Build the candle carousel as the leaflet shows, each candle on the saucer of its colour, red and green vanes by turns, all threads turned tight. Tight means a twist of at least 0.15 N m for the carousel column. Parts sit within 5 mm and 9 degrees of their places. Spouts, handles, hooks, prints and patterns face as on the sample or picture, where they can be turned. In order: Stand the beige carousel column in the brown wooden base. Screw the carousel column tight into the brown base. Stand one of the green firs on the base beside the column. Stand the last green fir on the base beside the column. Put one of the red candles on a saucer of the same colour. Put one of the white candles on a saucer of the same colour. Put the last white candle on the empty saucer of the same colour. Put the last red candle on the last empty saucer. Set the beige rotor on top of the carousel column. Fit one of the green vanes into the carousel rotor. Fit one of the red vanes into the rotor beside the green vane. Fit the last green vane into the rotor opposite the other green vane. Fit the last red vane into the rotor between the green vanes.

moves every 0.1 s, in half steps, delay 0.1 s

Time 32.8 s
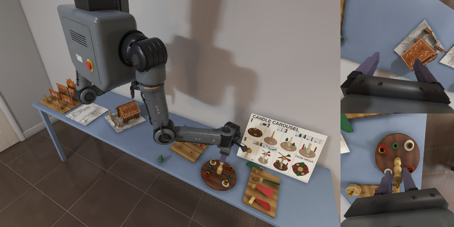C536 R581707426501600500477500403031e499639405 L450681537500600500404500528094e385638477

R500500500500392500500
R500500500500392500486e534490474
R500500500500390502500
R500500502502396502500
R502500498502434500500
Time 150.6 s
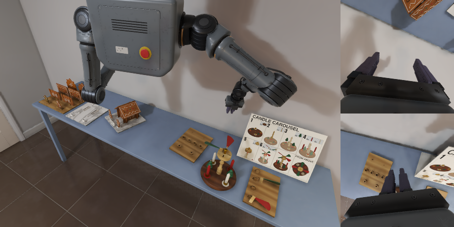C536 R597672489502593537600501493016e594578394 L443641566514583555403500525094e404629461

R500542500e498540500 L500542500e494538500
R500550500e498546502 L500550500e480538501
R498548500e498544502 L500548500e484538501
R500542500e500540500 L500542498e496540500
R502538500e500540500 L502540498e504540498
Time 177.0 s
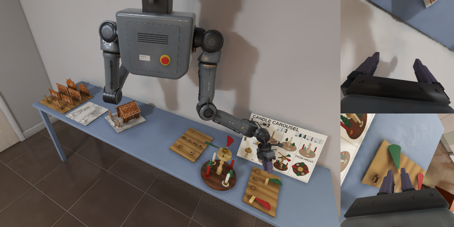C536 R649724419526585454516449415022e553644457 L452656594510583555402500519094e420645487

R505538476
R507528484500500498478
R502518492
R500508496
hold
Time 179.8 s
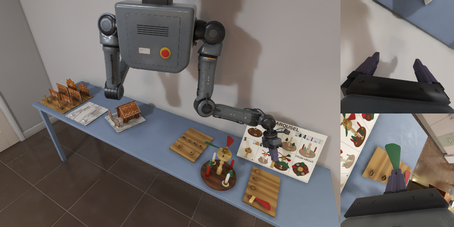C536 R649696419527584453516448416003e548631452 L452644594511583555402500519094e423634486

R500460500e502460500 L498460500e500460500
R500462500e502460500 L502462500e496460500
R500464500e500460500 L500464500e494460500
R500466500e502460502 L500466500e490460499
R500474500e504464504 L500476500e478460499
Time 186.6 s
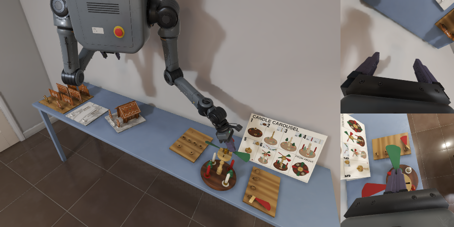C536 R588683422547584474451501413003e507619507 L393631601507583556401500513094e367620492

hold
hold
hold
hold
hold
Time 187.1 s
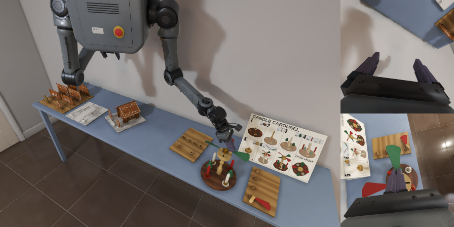C536 R588683422547584474451500413003e507619506 L393631601507583556401500513094e367620492

hold
R500494504
R498486504
R500488502
hold
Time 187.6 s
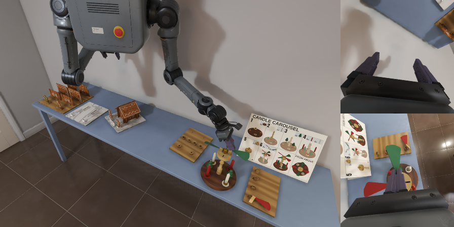C536 R588681423547584474451500413003e507619507 L393631601507583556401500513094e367619492

hold
R500500498
hold
hold
R500502500498502498500
R498502500496502496500
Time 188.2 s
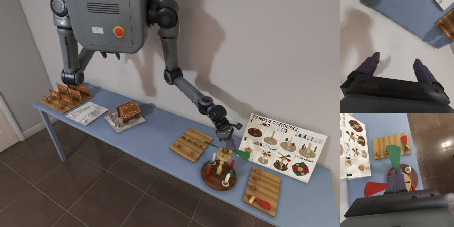C536 R588681422548584473450500413003e507619507 L393631601507583556401500513094e367619492

R496504500494502496500
R496504498492502496500
R500506500492500496500
R500510500
R500512500
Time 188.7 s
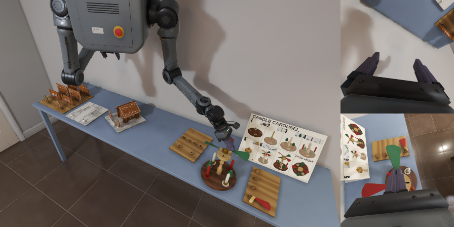C536 R588683422550580468450497414003e505619509 L393631601507583556401500513094e367619492

R500510498
R500512500
R500516500
R500518500
R500518500
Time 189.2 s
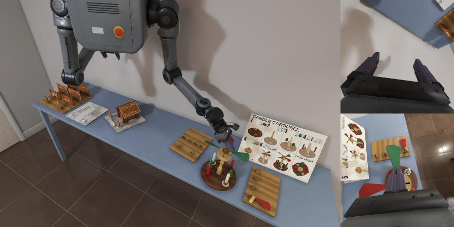C536 R588685422551580468450497414003e506619508 L393631601507583556401500513094e367619492

R500520500
R500522500
R500522500
R500524500
R500524500
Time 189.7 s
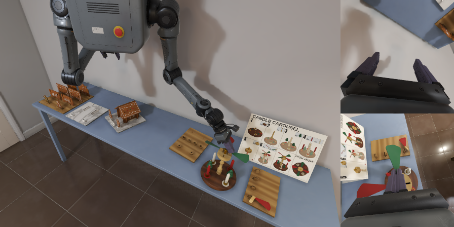C536 R588687422550580468449497414003e506619508 L393631601507583556401500513094e367619492

hold
hold
hold
R500520498
hold
R500520498
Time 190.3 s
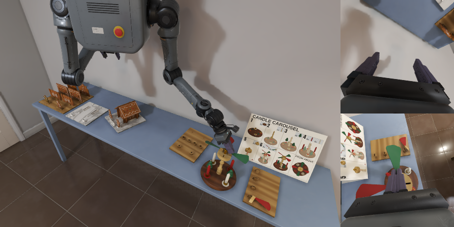C536 R588688422550581468449497414003e506619508 L393631601507583556401500513094e367619492

hold
hold
R498510500
R496504502500496498500
R500502508500472500500
R503502514500448500500e489508453
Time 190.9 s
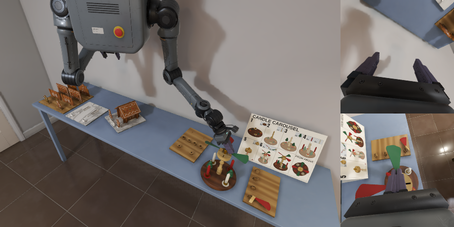C536 R588688423553580472457497410003e505619507 L393631602507583556401500513094e367620492

R503502516502432500500
R501502518502424502500
R499502520500422502500e510502396
R497502520500422500500e499496374
R495500518500422500500e490482351
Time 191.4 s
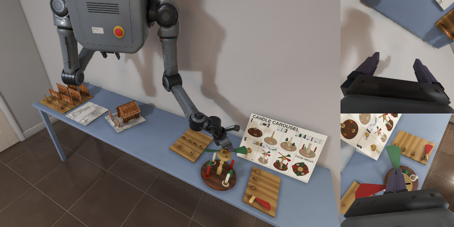C536 R589688428559580512524497403003e505620482 L393631602507583556401500513094e367619492

R491500518500422500500e491464339
R489500515500422500500e507446342
R487502513500422500500e532434358
R485502509500432500500e552432391
R486502505498444500513
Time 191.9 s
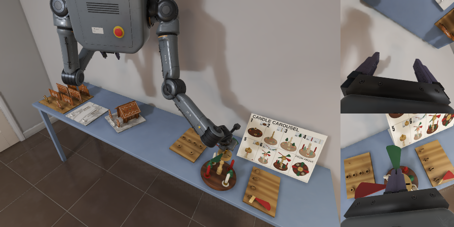C536 R586688433534580550584498445003e510606444 L393631601507583556401500513094e367620492

R490502501498466500500
hold
hold
hold
hold
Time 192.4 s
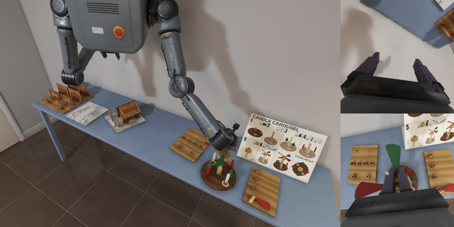C536 R585688433529580552589498454016e516601440 L393631601507583556401500513094e367619492

hold
hold
R500466498e476500493
R500438498e455492475
R498456500e467488476
R500486504
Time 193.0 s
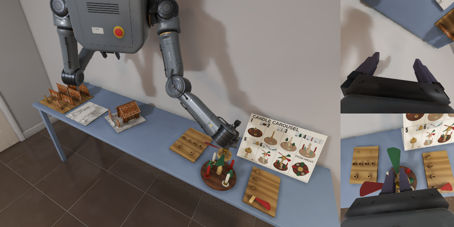C536 R585680432529580552589497454016e509600436 L393631601507583556401500513094e367620492

hold
hold
hold
B495501503
B487501508
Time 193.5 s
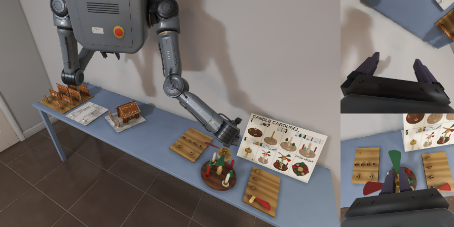C536 R585679433529580552589498454016e509600436 L392631601507582556401500512094e367619491

R498500496 B477502513
B468503518
B460503522
B453503526
B447504530
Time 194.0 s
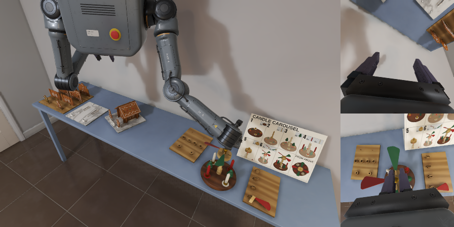C536 R585679426526580554591498460016e510600423 L382631582503583556400500506094e363619468

B441504534
B437504536
B434504537
B433504538
B433504538
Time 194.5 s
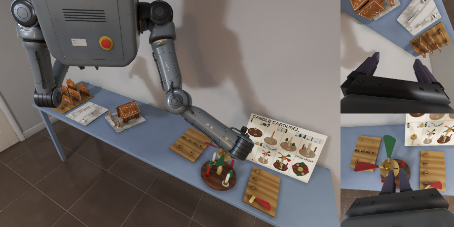C536 R586679413518580557596498473016e512600399 L364631540496583556400500493094e362619423

B435504537
B437504536
B440504534
B445504532
B451503528
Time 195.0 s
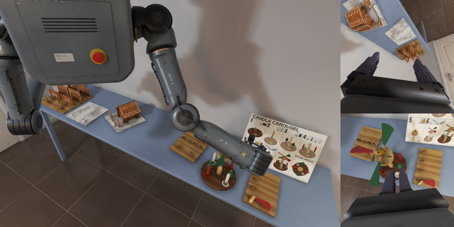C536 R590679399509580559599498487016e518600376 L352631491487583555403500478094e366619379

B458503524
B466503519
B475502514
B484501509
B493501505
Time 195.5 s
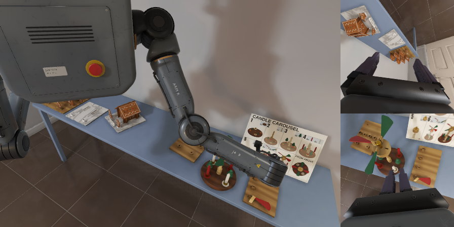C536 R593679393505580560600498494016e523600365 L349631469483583554404500471094e370619358

hold
hold
hold
hold
hold
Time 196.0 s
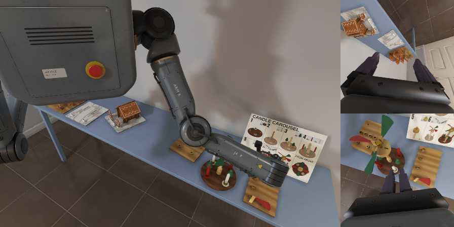C536 R593679393505580560600498494016e523600365 L348631468483583554404500471094e370619358

hold
R500504500 L500504500e500504500
R500514500e500514500 L500514500e500514500
R500526500e500528500 L500526500e500528500
R500536500e500538500 L500538500e500538500
R500546500e502540500 L500546500e492540498
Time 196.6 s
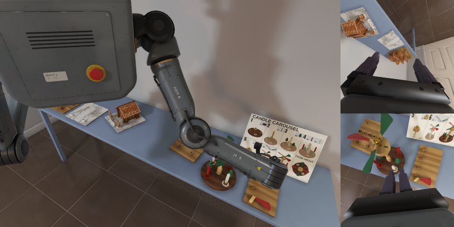C536 R593684393505580560600498494016e523606365 L348635468483583554404500471094e369625357

R500552500e504540502 L500550500e480538491
R500548500e504540502 L500548500e484538493
R500542500e500540500 L500544500e496540498
R500540500e500540500 L500540500e502540500
R500538500e498540500 L500538500e506540502
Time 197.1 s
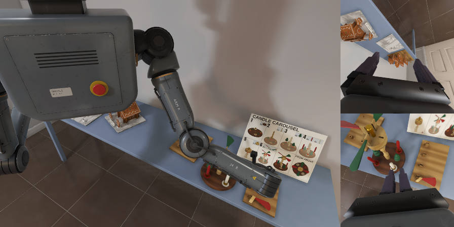C536 R593697393505580560600498495016e523617366 L348649468483583554404500471094e366636356

R500538500e500540500 L500538500e504540502
R500540500e500540500 L500540500e500540500
R500540500e500540500 L500540500e498540498
R500540500e500540500 L500540500e500540500
R500538500e500540500 L500538500e504540502
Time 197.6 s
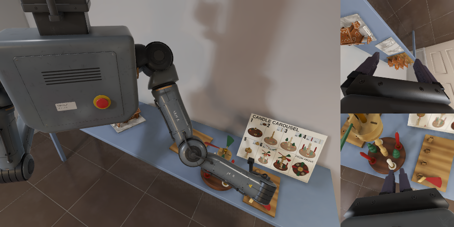C536 R593708393505580560600498494016e523628366 L348660468483583554404500471094e366647356

R500538500e500540500 L500538500e502540500
R500538500e500540500 L500538500e502540500
R500538500e500540498 L500538500e502540502
R500538500e500540498 L500538500e504540502
R500534500e498540498 L500532500e514542505
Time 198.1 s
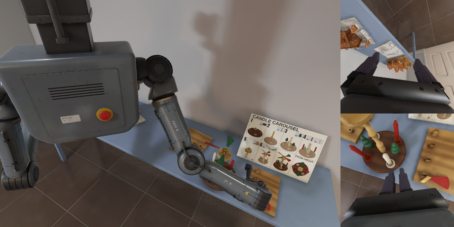C536 R593719393505580560600498494016e523639365 L348670468483583554404500471094e367658356

R500522498e496536498 L500524500e522538509
R502510498e498520498 Le514520507
L500502500
hold
hold
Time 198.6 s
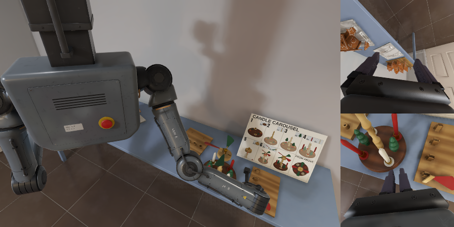C536 R593723393505580560600498494016e523644365 L348674468483583554404500471094e370663357

hold
R504500502498484498500
R508500504496466496500e560460497
R514498505494452494500e584442503
R512500501492442492500e597436522
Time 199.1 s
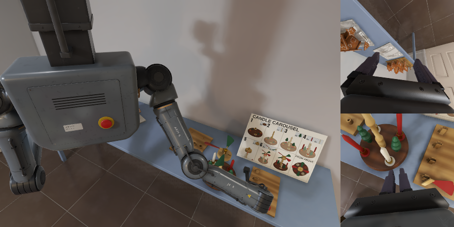C536 R594723394497581558599496512016e534636365 L348675468483583554404500471094e370663357

R508500500492440492500e602438544
R506502500494442492500e604438578
R506500498496454494500
R510496497496466494500
R508500494496472494500e519484521 Le502502502
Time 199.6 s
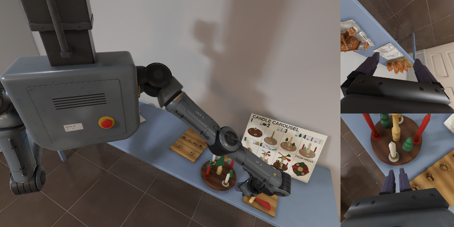C536 R597722394476585547580490559016e557623382 L348675468483583554404500471094e371664358

R502502494498472496500e511480513
R498504500500462494500
R500506500500452492500
R508500496501444490500
R510500497501438490500
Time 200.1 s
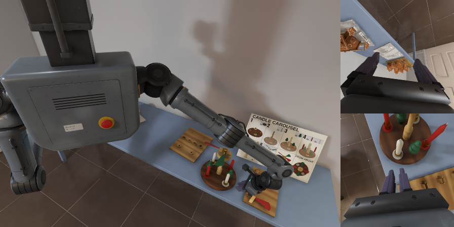C536 R598723393467587536553485584016e562618387 L348675468483583554404500471094e370663358

R508502496503438490500
R508502494505438490500 L500500500
R508502494507438490500e510492529
R510500497509438490500e506500532
R512500499508438492500e506496528
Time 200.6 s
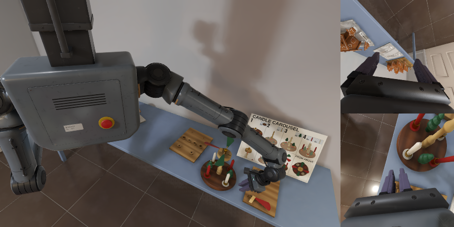C536 R601723392459590518494478597016e565615395 L348675468483583554404500471094e370663357

R512500499508438492500e511488523
R512500499510438495500
R512500497510438497500
R510500499510438499500
R512500499512438499500
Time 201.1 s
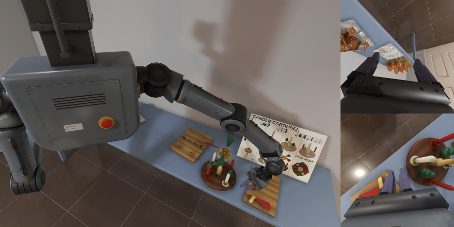C536 R604722391458591501439471574016e568611401 L348675468483583554404500471094e370663357

R512500499512438501500
R512500497510436503500
R512500501512436503500
R514498499512438505500
R514498497508438506500
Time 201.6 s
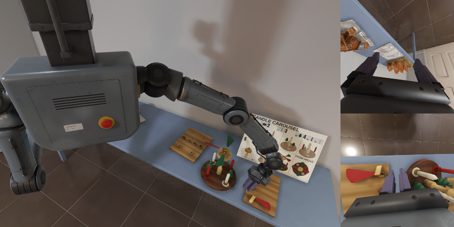C536 R607722391460591486409464522016e569608407 L348675468483583554404500471094e370663357

R514500499508436506500
R514500499508436508500
R516500499505436510500
R518500501505436510500
R518498499503436510500
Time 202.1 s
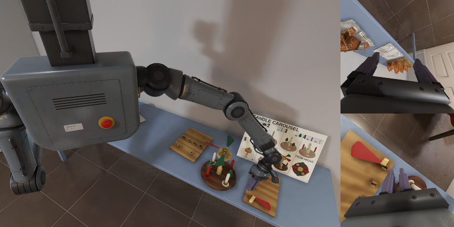C536 R611722391466589469418456463016e569608416 L348675468483583554404500471094e370663357

R518498497501436510500
R518500497501436512500
R522500499499438512500
R522502499497440510500
R522504501498448508500
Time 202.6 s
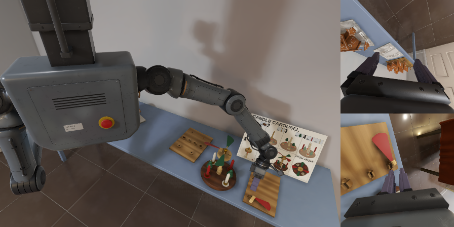C536 R617722390480586454459450424016e568608423 L348675468483583554404500471094e370663357

R518508501498464506500
R512508501498482502500
hold
R502502498500498500500
hold
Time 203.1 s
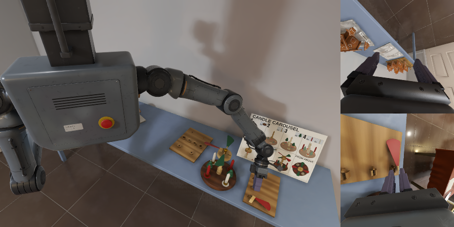C536 R620723391489585449480448417016e567610425 L348675468483583554404500471094e370663357

hold
hold
R497516490498502500500
R495534478
R491538477
